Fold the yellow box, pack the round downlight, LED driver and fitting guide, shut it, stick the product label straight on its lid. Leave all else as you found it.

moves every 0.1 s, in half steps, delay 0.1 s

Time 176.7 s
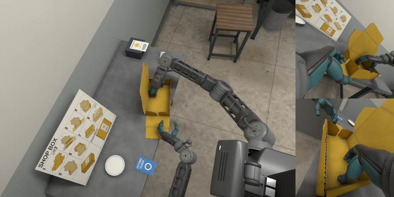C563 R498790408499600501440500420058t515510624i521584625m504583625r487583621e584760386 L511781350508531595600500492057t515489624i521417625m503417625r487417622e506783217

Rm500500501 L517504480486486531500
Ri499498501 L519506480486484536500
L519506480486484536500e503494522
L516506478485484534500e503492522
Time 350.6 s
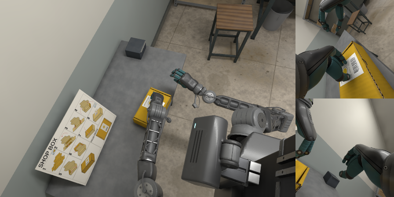C563 R521754409435545562458411521030t515524625i521569625m504569625r488570622e646753340 L492772377464591519464505407036t514479625i521428626m504427625r487428622e485719257

L547492475
L532506482
L515512493
L500518500
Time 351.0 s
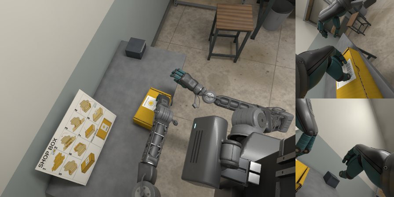C563 R521754408435545562458411521030t515524625i521569625m504569625r488570622e646753340 L499772373464591519463505407036t515479625i521428626m504427625r487428622e483720255

L500516500
L500512500e504514499
L498510499e504516499
L498496499t502499500e504516499
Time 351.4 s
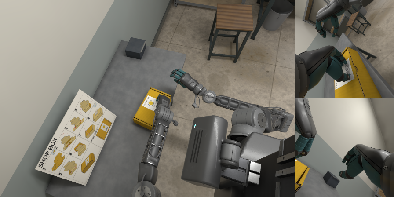C563 R521754409435545562458411521030t515524625i521569625m504569625r488570622e646753340 L499773373464591519464505407037t513480625i521428626m504427625r487428622e484721255

L498482499
L498480501
R500500500 L500488500500500500500
hold
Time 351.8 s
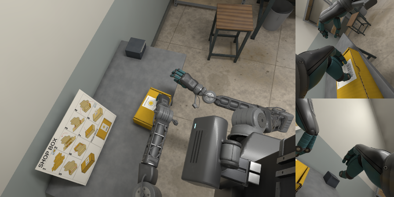C563 R521754408435545562458411521030t515524625i521569625m504569625r488570622e646753340 L499770373464591519463505407036t515479625i521428626m504427625r487428622e484722255

L500498500
hold
L502476499
L506438498
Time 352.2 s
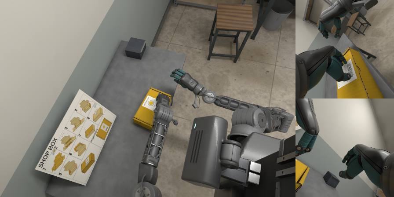C563 R521754408435545562458411521030t515524625i521569625m504569625r488570622e646753339 L499770373464591519464505407036t515479625i521428626m504427625r487428622e484722255

L514406492e485454500
L525400480e477428494
L534404469e476422490
L542410458e476414484
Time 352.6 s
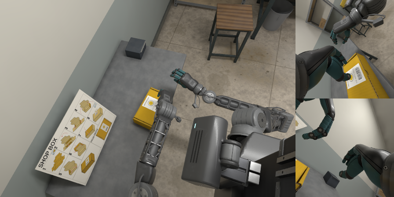C563 R521754409435545562458411521030t515524625i521569625m504569625r488570622e646753339 L502752370464591519464505407036t515479625i521428626m504427625r487428622e481714254

L547414454e484418482
L548414452e485412479
L541434463e493430485
L521464481
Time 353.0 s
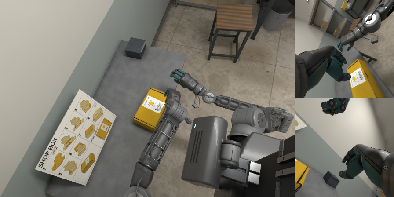C563 R521754409435545562458411521030t515524625i521569625m504569625r488570622e646753339 L511735362464591519464505407036t515479625i521428626m504427625r487428622e477697250

hold
hold
L500500500
R501498502t500498500i500503500m500503500r500502500 Lt500502500i500498500m500499500r500498500
R508484519
